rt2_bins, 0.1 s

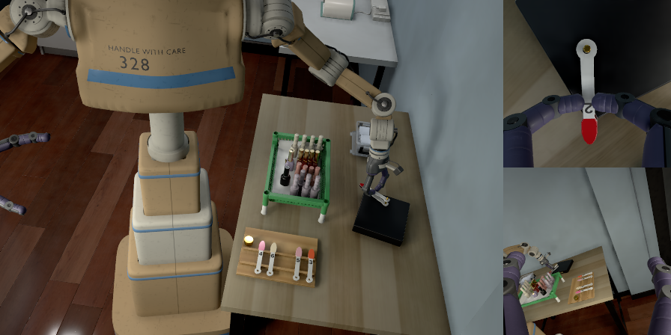R 427 -246 478, 23 97 -7, 87 -24 -43, 126, tips 0 -74 146, 0 74 147. L 135 652 43, 17 11 -98, 55 -83 1, 6, tips 0 13 130, 0 -10 131. Base. Camera 1113 33 1123, -71 15 -69, 14 99 7

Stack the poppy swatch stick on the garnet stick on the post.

0 128 128 128 128 128 128 0 128 128 128 128 128 128 128 128 126 128 128 128 255 128 128 128 128 128 128 128 128 128
